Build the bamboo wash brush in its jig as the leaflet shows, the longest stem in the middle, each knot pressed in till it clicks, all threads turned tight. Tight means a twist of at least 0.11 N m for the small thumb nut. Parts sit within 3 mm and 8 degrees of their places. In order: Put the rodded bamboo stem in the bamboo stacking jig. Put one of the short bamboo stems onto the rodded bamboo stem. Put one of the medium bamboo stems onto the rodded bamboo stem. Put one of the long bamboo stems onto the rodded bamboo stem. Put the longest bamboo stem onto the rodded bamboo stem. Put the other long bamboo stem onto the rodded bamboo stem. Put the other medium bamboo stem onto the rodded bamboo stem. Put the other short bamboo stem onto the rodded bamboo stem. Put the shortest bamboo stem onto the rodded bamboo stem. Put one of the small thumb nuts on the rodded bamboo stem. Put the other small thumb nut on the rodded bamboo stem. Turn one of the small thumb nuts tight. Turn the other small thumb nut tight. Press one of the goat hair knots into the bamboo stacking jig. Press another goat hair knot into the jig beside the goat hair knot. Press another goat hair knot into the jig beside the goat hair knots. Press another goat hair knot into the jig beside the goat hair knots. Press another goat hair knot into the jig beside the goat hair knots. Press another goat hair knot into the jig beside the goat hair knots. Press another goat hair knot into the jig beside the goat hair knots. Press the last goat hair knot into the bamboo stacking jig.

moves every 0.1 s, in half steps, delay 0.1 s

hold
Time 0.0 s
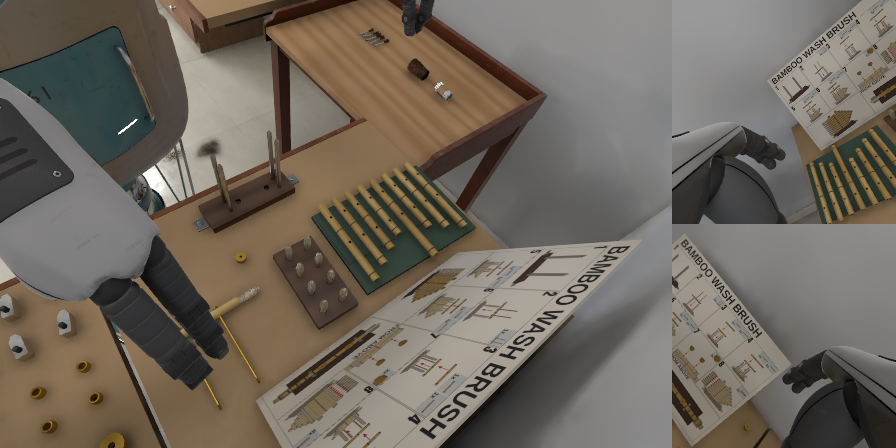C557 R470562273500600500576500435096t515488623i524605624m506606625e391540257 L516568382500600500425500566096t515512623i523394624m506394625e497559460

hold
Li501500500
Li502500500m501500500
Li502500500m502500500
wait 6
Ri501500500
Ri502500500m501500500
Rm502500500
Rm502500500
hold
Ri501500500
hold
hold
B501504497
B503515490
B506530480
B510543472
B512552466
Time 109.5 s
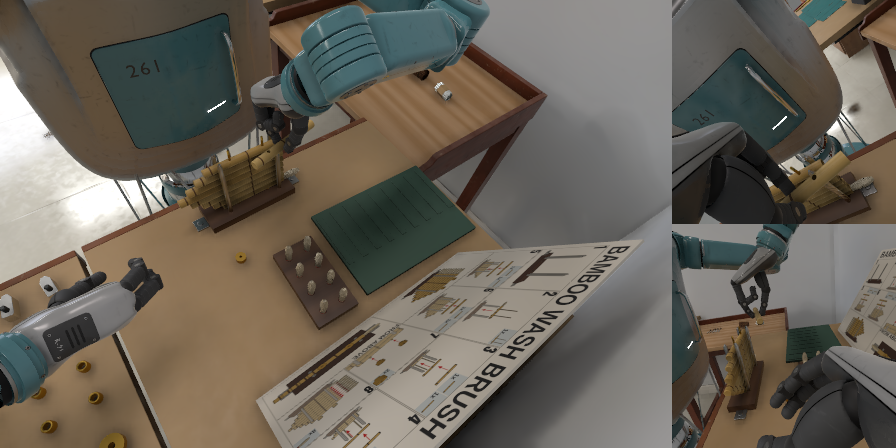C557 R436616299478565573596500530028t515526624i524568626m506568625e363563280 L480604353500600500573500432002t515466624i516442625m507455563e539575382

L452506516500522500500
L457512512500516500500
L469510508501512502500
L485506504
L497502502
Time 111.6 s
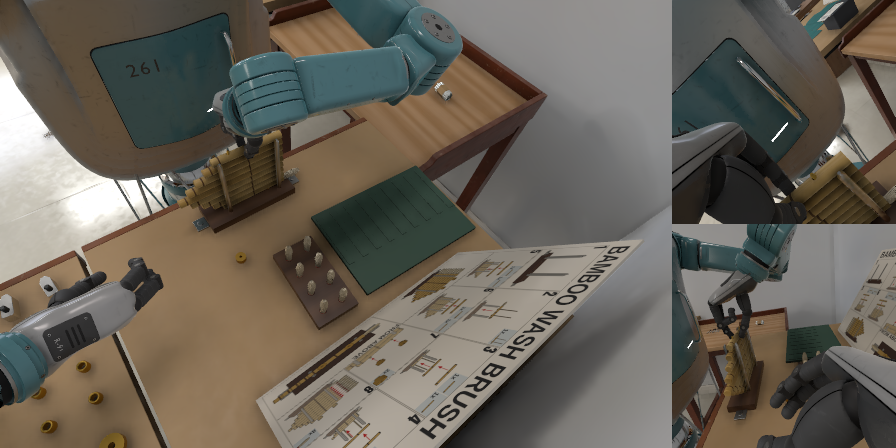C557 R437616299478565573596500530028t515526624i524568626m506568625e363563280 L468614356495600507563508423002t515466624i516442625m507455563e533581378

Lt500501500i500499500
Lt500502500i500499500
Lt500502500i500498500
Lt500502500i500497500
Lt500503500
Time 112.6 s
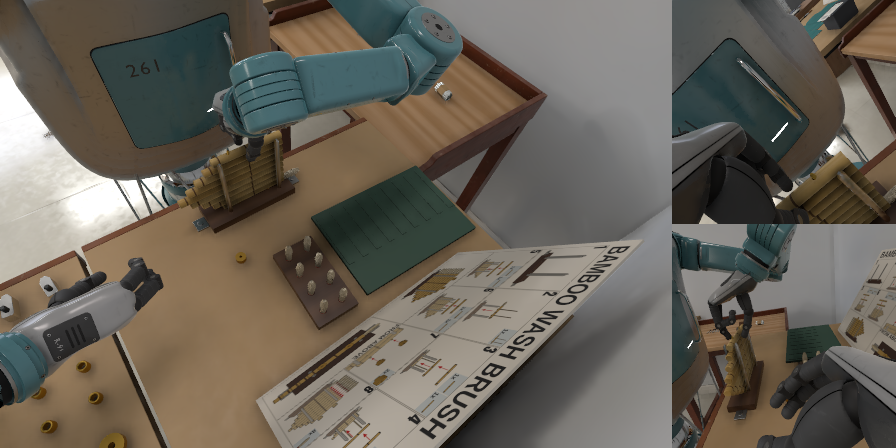C557 R437616299478565573596500530028t515526624i524568626m506568625e363563280 L468613356495600507563508423012t515472624i515434625m507457569e533581378

L500464500
L500464500m500500502
L500474500
L498488501m499499501
Lm499499501
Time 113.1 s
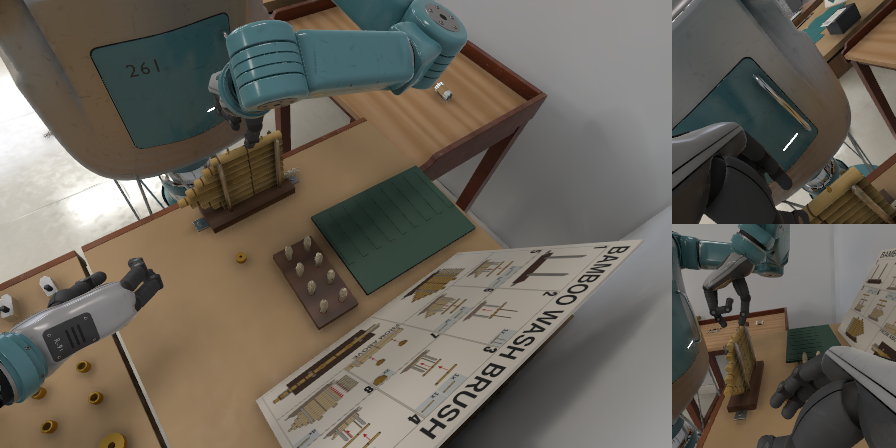C557 R437616299478565573596500530028t515526624i524568626m506568625e363563280 L468606356495600507563508423013t515473624i515433625m507458572e533577376

L500500500m500499501
Lm500499501
Lt500502501i500498501m500499502
Lt500510502i500489502m499500510
Lt500523502i503477502m498486535
Lt501531500i506470499m498456548
Lt501528497i505476497m499442537
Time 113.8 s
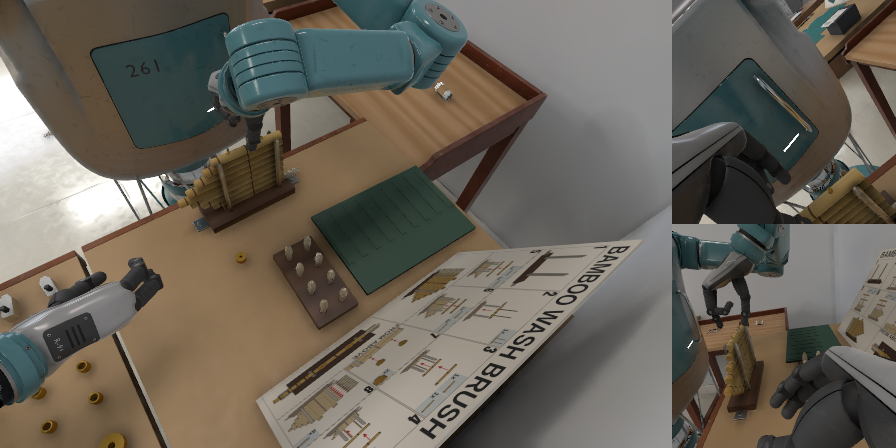C557 R437616299478565573596500530028t515526624i524568626m506568625e363563280 L468606356495600507563508423041t514489626i517414628m505452600e533577376

Li506486497m502458515
Lt500508498m502475501
hold
hold
hold
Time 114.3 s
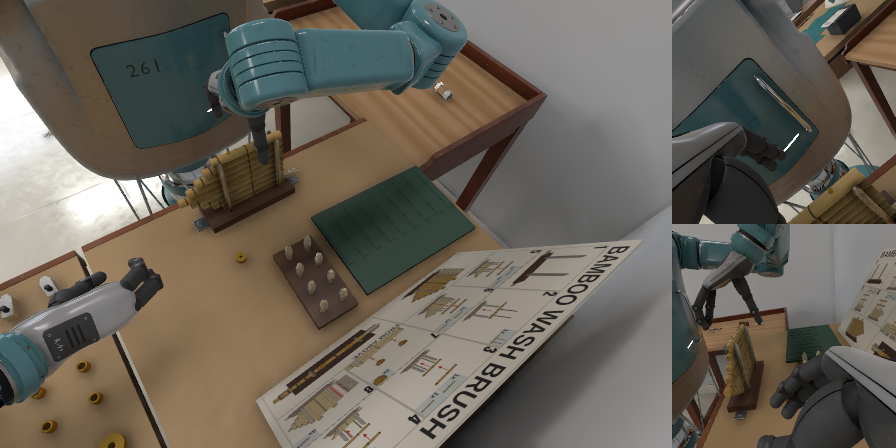C557 R437616299478565573596500530028t515526624i524568626m506568625e363563280 L468606356495600507563508423096t515512623i524395624m506394625e533577376

R518498474486510501500 L500500493500484500500t500495501i500506501m501506500
R539498446470520503500 L499500486499466498500t500489501i500511501m501512500
R560496423457528502500 L499500476500446497500t500485501i500512500m500512500e525494527
R569496412448532501500 L499500468499428496500t500487500i500511500m500512500e532492536
R574494405446534501500 L500500463499418496500t500488500i500511500m500512500e535490541
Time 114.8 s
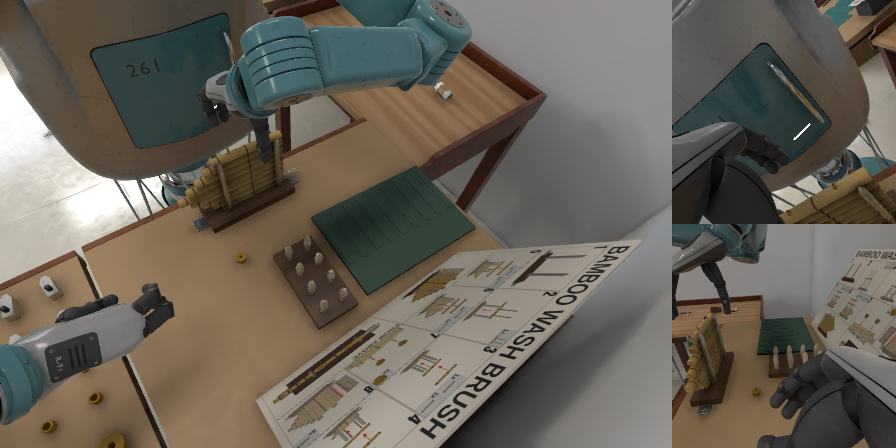C557 R447616286487580558599506514028t515526624i524568626m506568625e367558279 L468606352495600506583507445077t515499624i524408625m506406625e538577381

R576494404443536500500 L499500461498414497500t500487500i500512500m500512500e534492542
R576496404443536500500e548454494 L500500460498412497500t500487500i500511500m500512500
R575500407444536502500e562450496 L499498461499412496500t500489500i500512500m500512500
R572510409451540501500e570452500 L499498461499412496500t500491500i500511500m500512500
R568520414461544501500e576474501 L497500460496412495500t500493500i500506500m500505500
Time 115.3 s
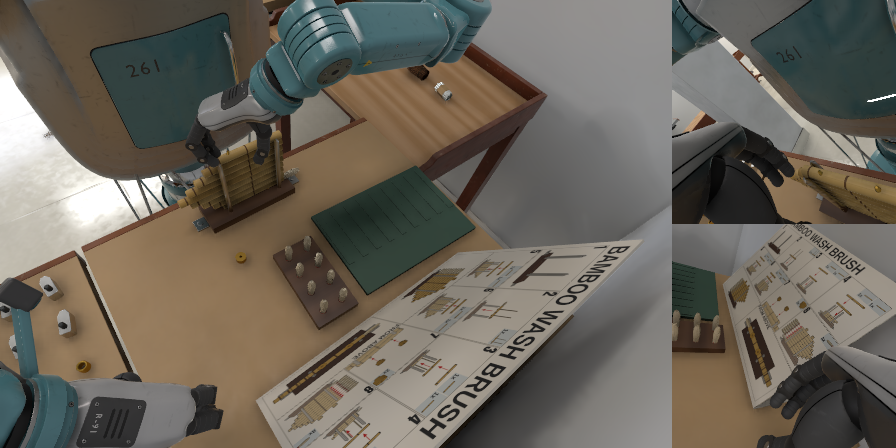C557 R467616260498599515597505478028t515526624i524568626m506568625e381546278 L468606341497600502598502522040t515481624i524426626m507425625e545573390

R560536423476548501500e579508499 L499504461496410495500t500498500i500504500m500504500
R553552431488552501500e580532500 L497512465498410497500t500497500e496498491
R550562433494554499500e582550504 L499526471499412498500t500498499i500503499m500503499e487518482
R548564437497554500500e586556511 L498538477499412498500t500499500i500501500m500501500
R539556446497548500500 L500548480499412498500t500499500
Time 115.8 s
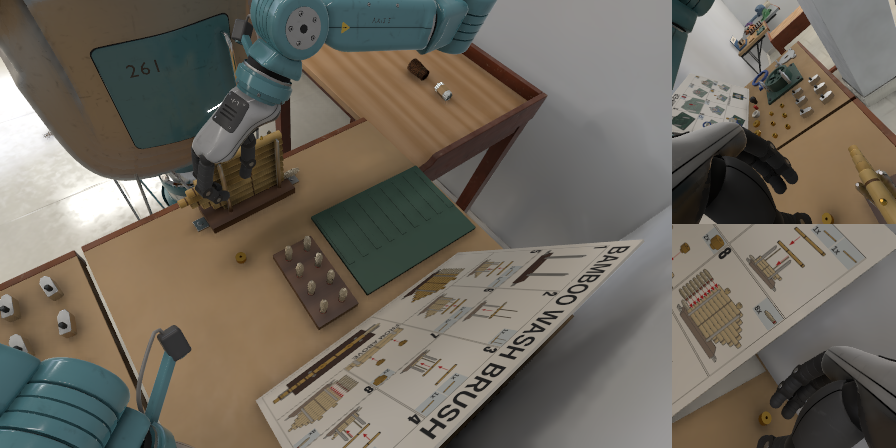C557 R483628240500600501577501436028t515526624i524568626m506568625e403555279 L468610332500600501551499586028t515475624i524433625m507432625e543573387

R532542459497538500500 L498552481497410500500i500499500
R518526477497522500500 L498554484497410500500
L498554484499410498500
R499504498500502500500 L497554482499412498500e424550452
L498554484499412498500e426524448
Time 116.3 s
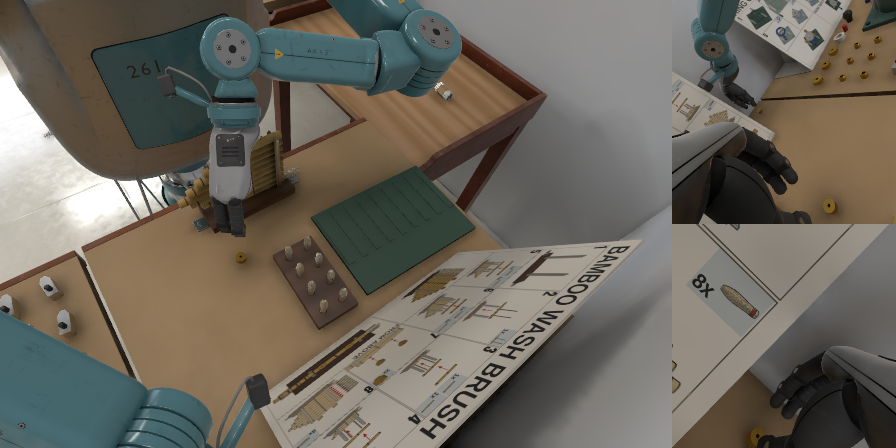C557 R488636233500600500561500421028t515526624i524568626m506568625e412561282 L468624327499600501472499596028t515475624i524432625m507431625e528587375

L499552486500416497500e434494444
L501546484500424497500e439482448
L500532487499442498500e453492467
R500500500 L500520493499462498500e468500481
L499510498499482498500e484500492
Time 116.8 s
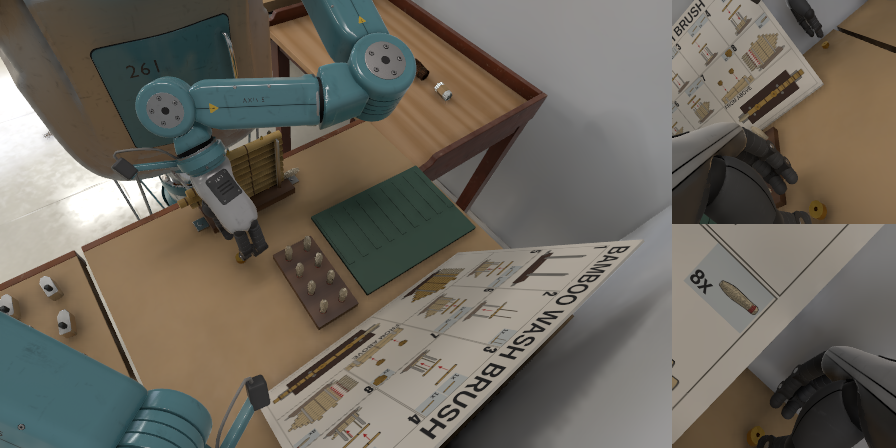C557 R488636233500600500561500420028t515526624i524568626m506568625e412561282 L468635324500600500419500558028t515475624i524432625m507431625e514586364

L500504500500494500500
hold
L500500500500500500500
R500504500 L500504500
R497524500 L500524500
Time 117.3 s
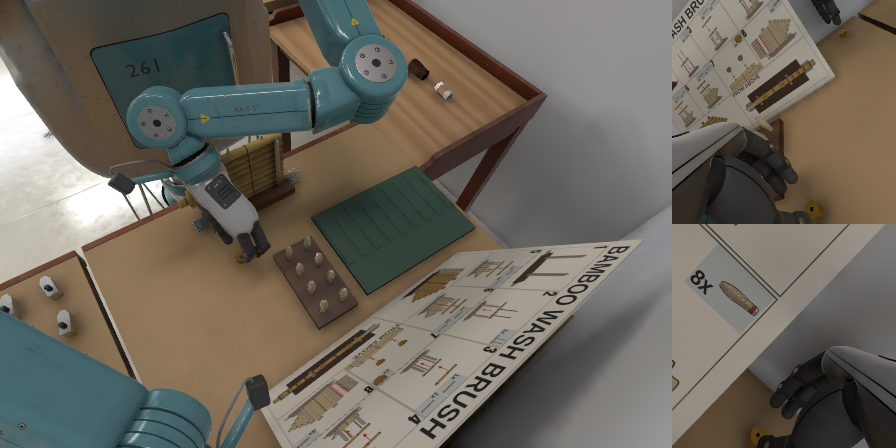C557 R488636233500600500561500420028t515526624i524568626m506568625e412561282 L468636323500600500416500554028t515475624i524432625m507431625e514586364

R496544501 L498544501e496530511
R497546500 L498546501e492542516
R497536500 L498536501e493540518
R500518500 L500518500e497524512
R500506500 L500506500
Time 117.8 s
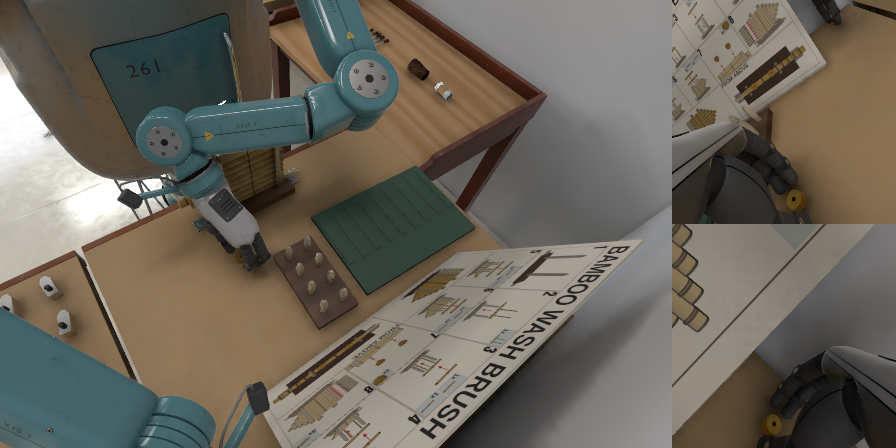C557 R487645233500600500561500421028t515526624i524568626m506568625e414567283 L468645324500600500416500554028t515475624i524432625m507431625e512594367

hold
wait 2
Rt500504500i500494500m500495500 Lt500495500i500504500m500505500
hold
Rt500504500i500494500m500495500 Li500504500m500505500
Rt500503500i500494500m500495500 Lt500496500i500504500m500505500
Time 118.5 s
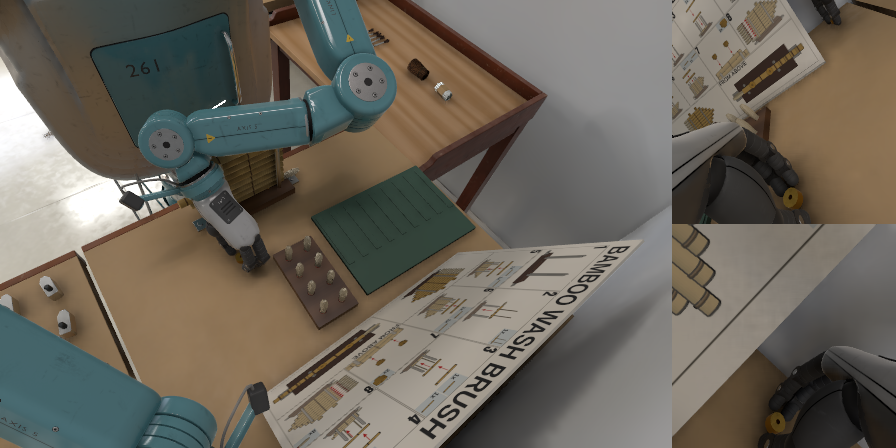C557 R488645233500600500561500420020t515529624i524563626m506564625e414567283 L467645324500600500416500554021t515471624i524435625m507436625e512594368

Rt500503500i500494500m500495500 Lt500496500i500504500m500505500
Rt500503500i500494499m500495500 Lt500496500i500504500m500505500
Rt500503500i500493499m500495500 Lt500495500i500505500m500506500
Rt500501500i499498500m500499500 Lt500499500i500505500m500501500
Rt500505499i499498499m500499499 Lt500498499i500501500m500502499
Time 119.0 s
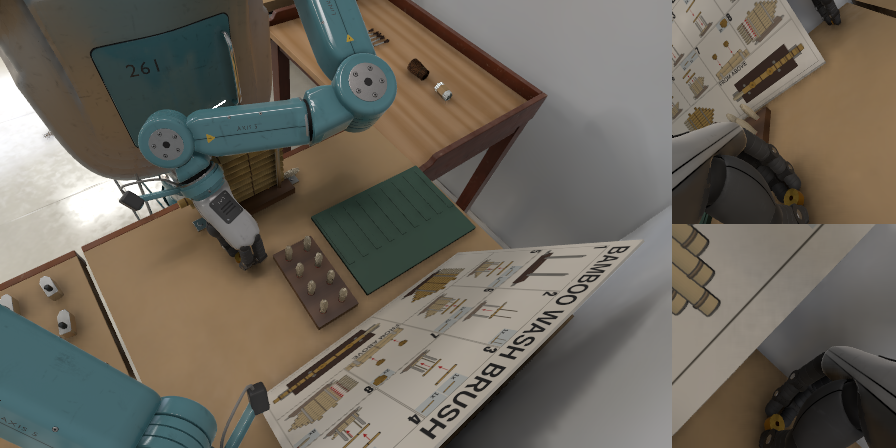C557 R488645233500600500561500420012t515530625i525556626m506558626e414567283 L468645324500600500416500554012t515469625i524441626m507442626e512594368

Rt501510497i499497498m500498498 Lt500493498i499501499m500503498
Rt501511497i499496498m500497498 Lt501489497i499502499m499505498
Ri499494498m500495498 Lt501488497i499504499m499505498
hold
Li499505498m500506498
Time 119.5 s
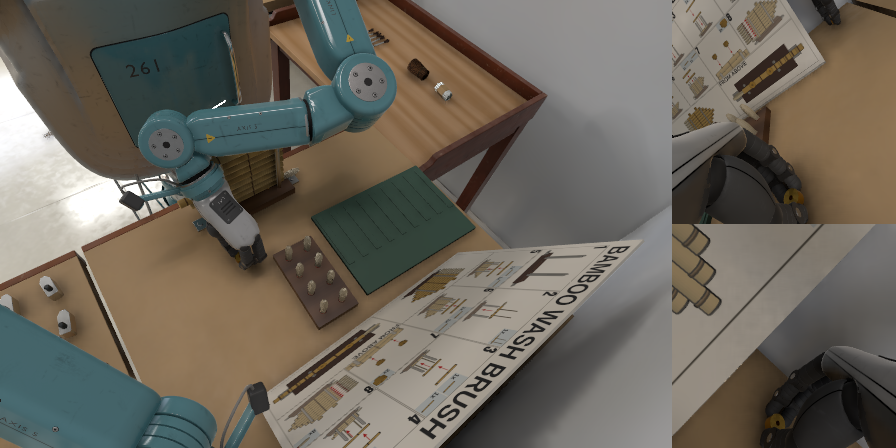C557 R488645233500600500561500420010t515532624i524557625m506558625e414567283 L467645324500600500416500554010t516467624i524441626m506442626e512594368

hold
hold
R500472500 L500470500e504482492
R498442504 L506440501500502500500e516446481
R488422517498496501500 L525424507500510500500e541410482
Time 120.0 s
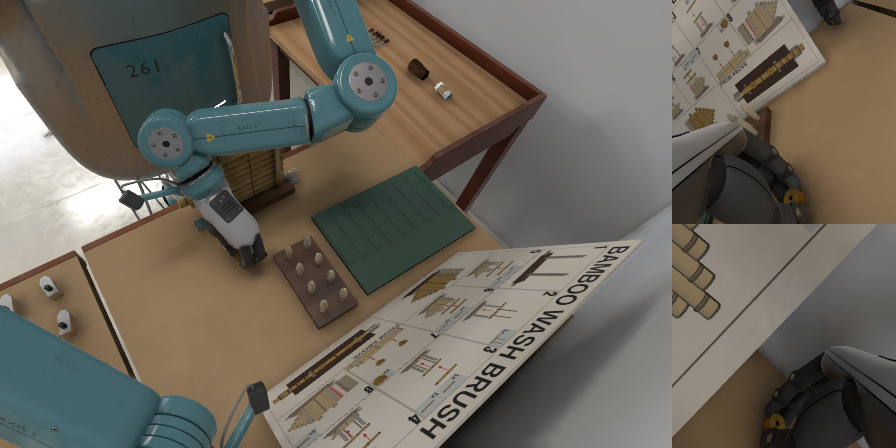C557 R488642233500600500561500420010t515532624i524556625m506558625e412563282 L468641324500600500416500554010t516467625i524441625m506443626e514589366

R476426535498488501500 L551426515500518500500e569390499
R461440559500480500500 L582444524502526499500e594386532
R447456579503476500500 L604462533503534500500e612406574
R438464591503474500500e400470489 L612470537503536500500e616434606
R438468594501472502500e399484495 L612474537501538502500e605462631
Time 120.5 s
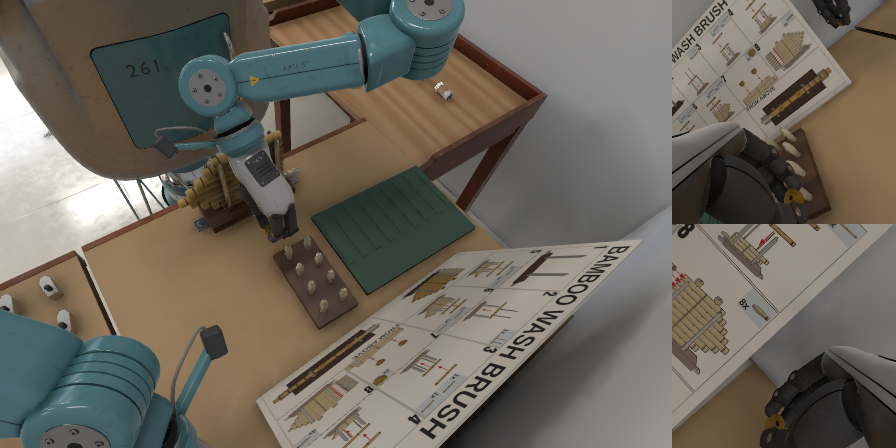C557 R478625247500600499572499430010t515532624i524556625m506558625e391548278 L487626330500600500430500572010t516467625i524441625m506443626e538564379

R438468591501470502500e407484502 L612474534500538500500e591472649
R438468591503470500500e414480509 L612472534500538500500
R439468592503472500500e422482513 L613474535502538499500
R440470590501472502500 L613474535500538500500
R447476577501476502500 L612474534500538500500
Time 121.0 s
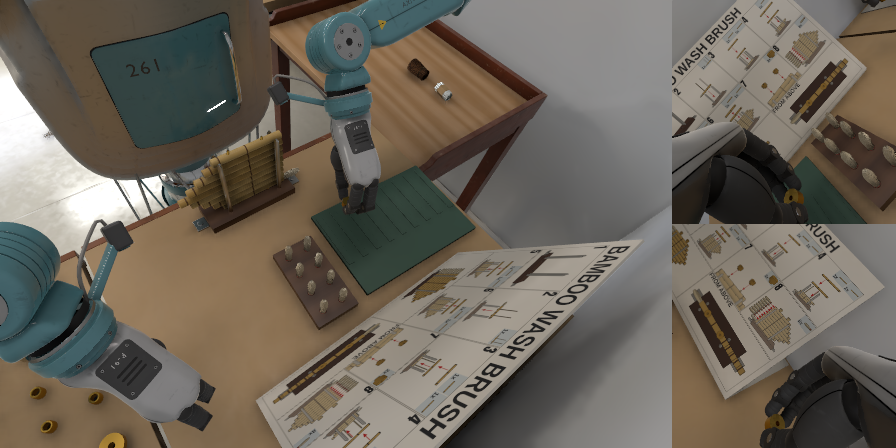C557 R461617271501600499587499451010t515532624i524556625m506558625e368545280 L517619340500600500460500592010t516467625i524441625m506443626e555557421

R461480559503482500500 L611474532500536500500
R478490531501490502500 L595478527500532500500
L573484521500524500500
R500502500 L541492512500514500500t499490497
R500500500503500500500 L515496504
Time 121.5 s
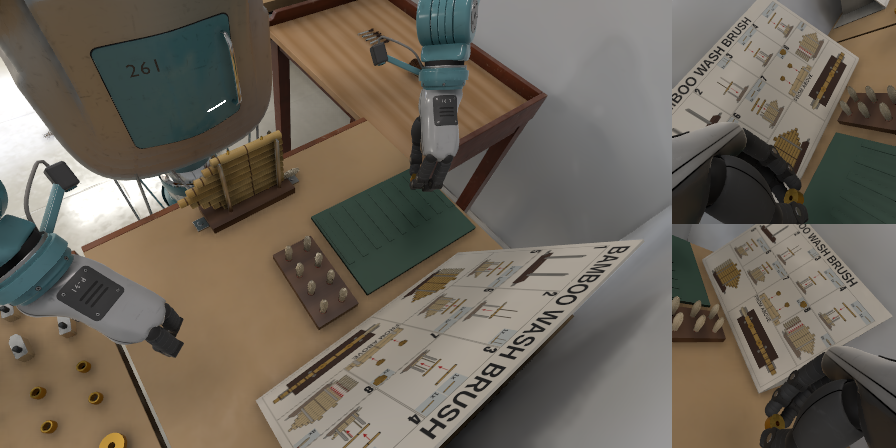C557 R454613281500600499592499461010t515532624i524556625m506558625e362545281 L541614347499600500486500599010t516467625i524441625m506443626e553556442

R500500500
hold
hold
hold
Rt502510497 L498502501
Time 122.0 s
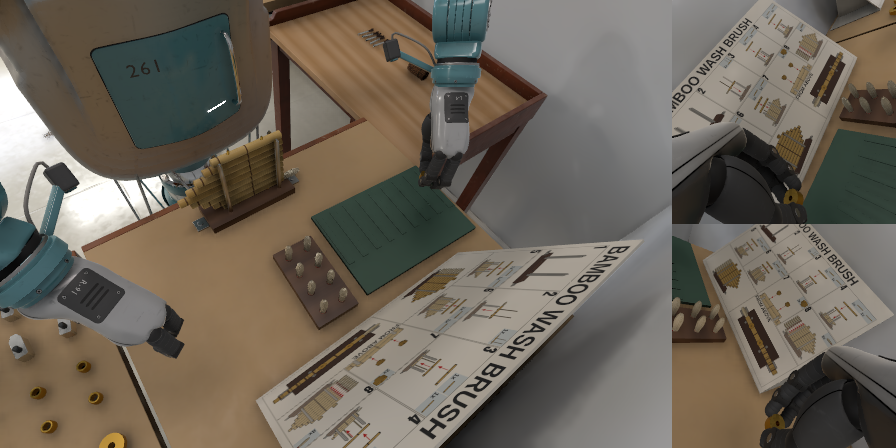C557 R454613281500600500592500461010t515532624i524556625m506558625e362545281 L541613347500600500487500599010t514467624i524441625m506442626e553556442

L498504501
L501502502502500499500
hold
L500500500
hold
B496500500
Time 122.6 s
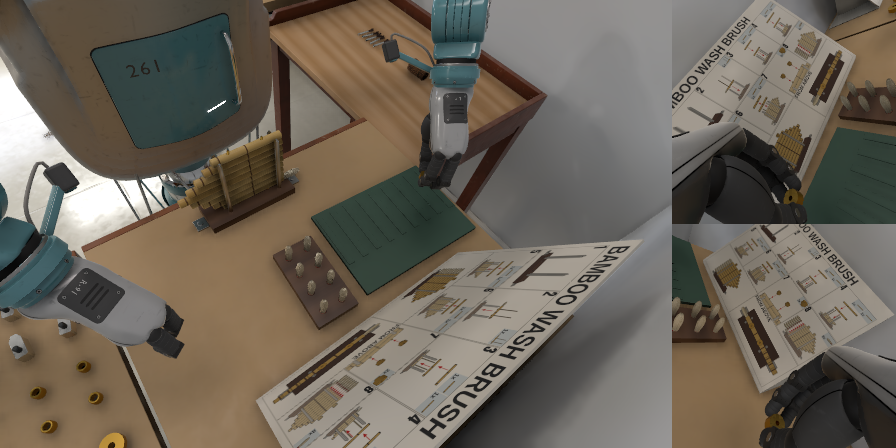C557 R454613281500600500592500461010t516532624i524556625m506557625e362545281 L541614348500600500487500599010t514467624i524441625m506442626e553556442

Lt501490497m500506497 B485503500
B470507499
B457511498
B450512498
B451512499
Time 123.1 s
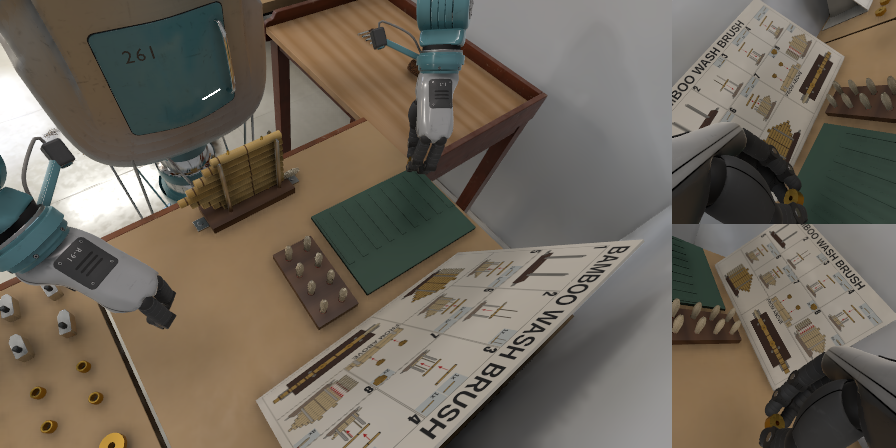C557 R447613294500600500592500461010t516532624i524556625m506557625e354544298 L535614361500600500488500599010t515467624i524441625m507443626e546556458

B459510499
B471507499
B487503500
hold
hold
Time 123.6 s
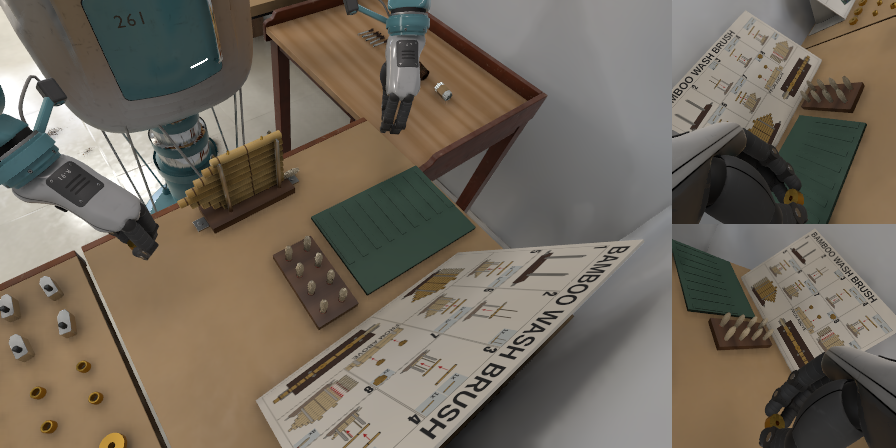C557 R440613310500600500592500461010t516532624i524556625m506557625e348545311 L528613377500600500488500599010t515467624i524442625m507443626e540556471

hold
hold
Rt500510497
hold
hold
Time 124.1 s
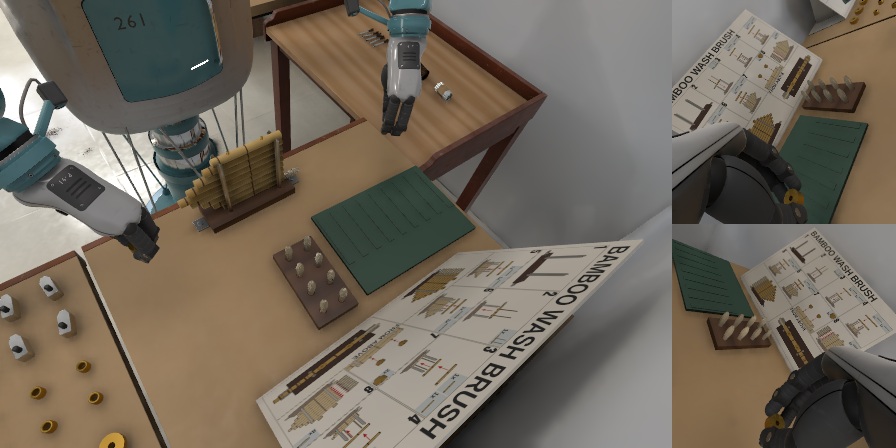C557 R440613309500600500592500461010t516532624i524556625m506557625e348545310 L528614376500600500488500599010t515467624i524441625m507443626e540556470

hold
R500496500e499504498 L500496500
R500484500e490522500 L500484500e498508504
R498468501e484526502 L498466501e495508506
R498454501499500498500e486516505 L498454501t502490497m499506497e493498508
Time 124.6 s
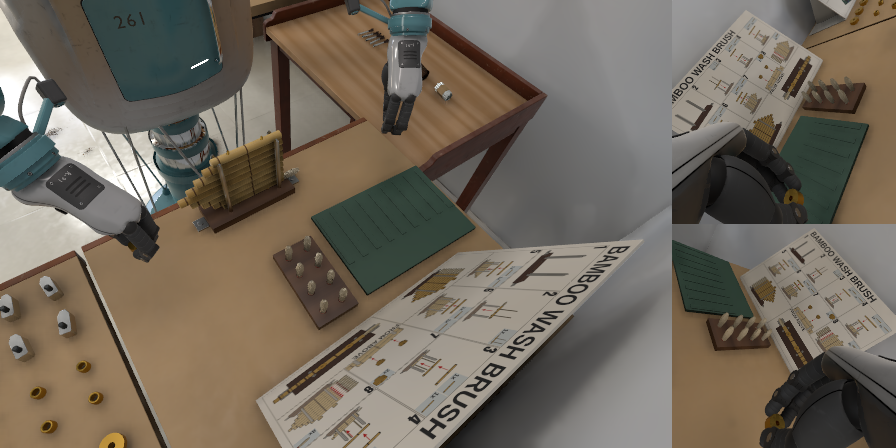C557 R440611309500600500592500461010t516532624i524556625m506558625e346548311 L528611376500600500488500599010t515467624i524441625m507443626e540557471

R498446501e490508507 L498446501499500498500e492490503
R500454500e495502506 L500454500e492488503
R502460499e498498507 L502460499e493486500
R502464499e500496507 L502464499e493486500
R500466500e502500509 L500466500e492490499
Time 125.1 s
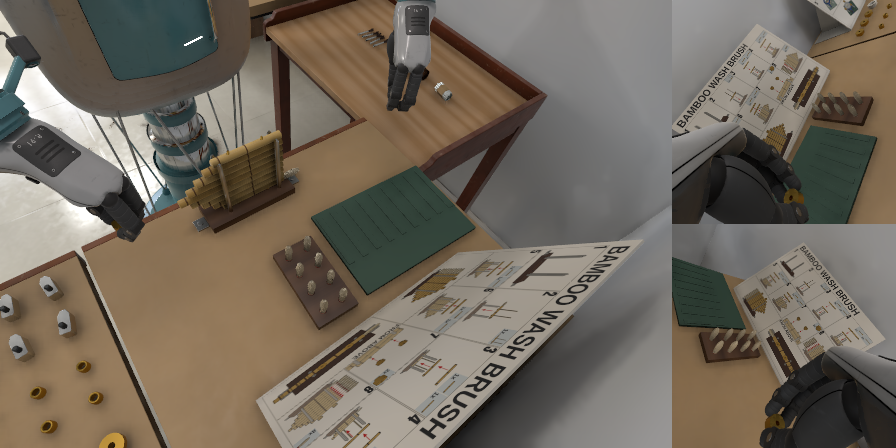C557 R440598309501600500592499461010t516532624i524556625m506557625e345548313 L528598376501600500488500599010t516467624i524441625m506443625e538553471

R500476500e503504510 L499476498e490492497
R500490500501500502500e503518508 L500490500501500502500e492508499
Re502518503 L500500500
hold
R502498499
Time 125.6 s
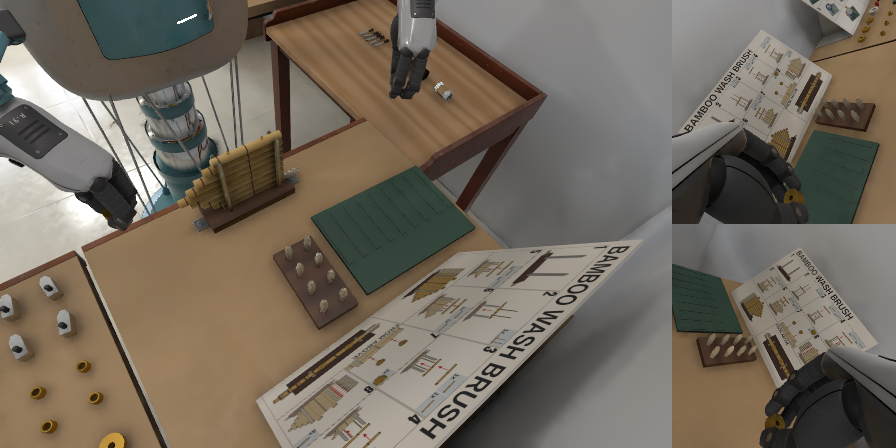C557 R440594309500600500592500461010t516532624i524556625m506557625e345551314 L528595376500600501488499599010t516467624i524441625m506443625e536554471

hold
L494500499500498500500t499490497
L473504490500484500500
L444510485500468500500
L416514478502452499500
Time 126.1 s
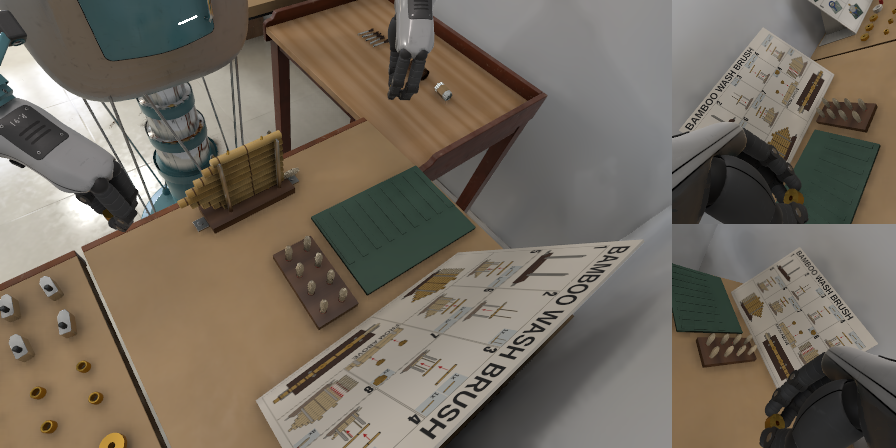C557 R440594309500600500592500461010t516532624i524556625m506557625e345551314 L524595374500600501480499598010t515467624i524441625m506443625e536556467

L400516473499442498500
L392516469499436498500
L390516470499436498500
L393516470500438500500e439536346
L394516472500440500500e439484348
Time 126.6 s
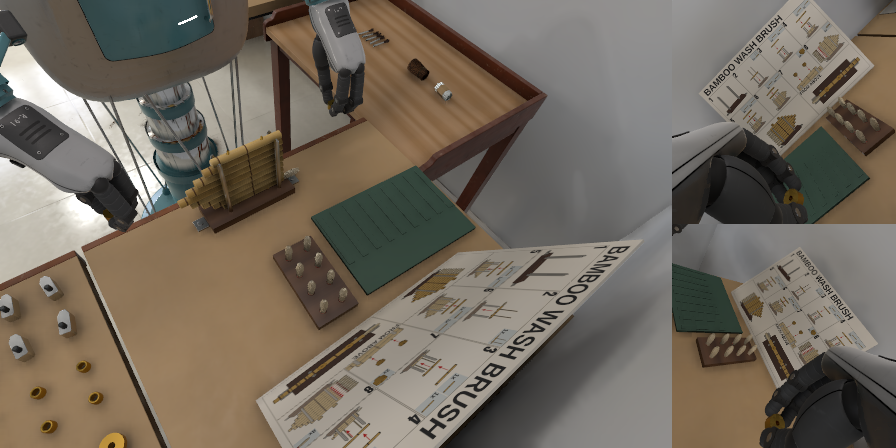C557 R440594309500600500592500461010t516532624i524556625m506557625e345551314 L497600367500600500432500573010t515467624i524441625m506443625e528569433

L408516474499452498500e449442368
L427518480499466498500e454434399
L445520486500480500500e461456432
L457520490e469476456
L475514494501498502500e483490478
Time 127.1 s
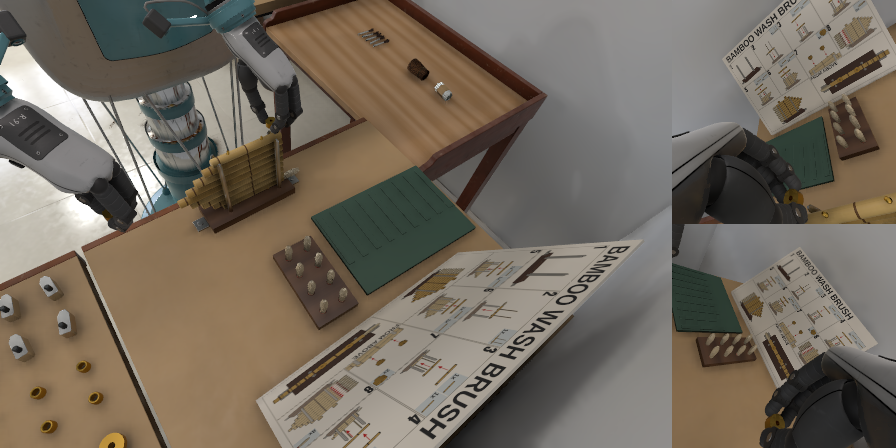C557 R440594309500600500592500461010t516532624i524556625m506558625e345551314 L477605361501600500412501547010t515467624i524441625m506443625e517557408

Le494496492
hold
hold
hold
hold
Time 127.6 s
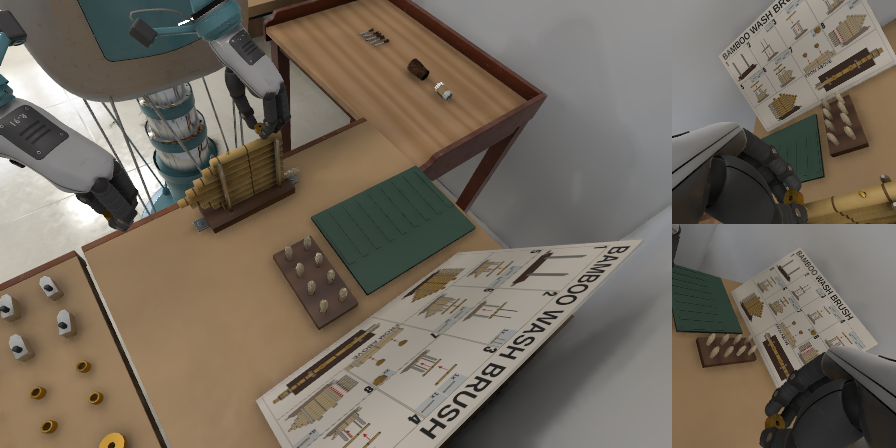C557 R440594309500600500592500461010t516532624i524556625m506557625e345551314 L475606360500600500412500547010t515467624i524441625m506443625e516556407

hold
L502498499
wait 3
L500506503e500496500
L498512504e500494500
L498512504e500498500
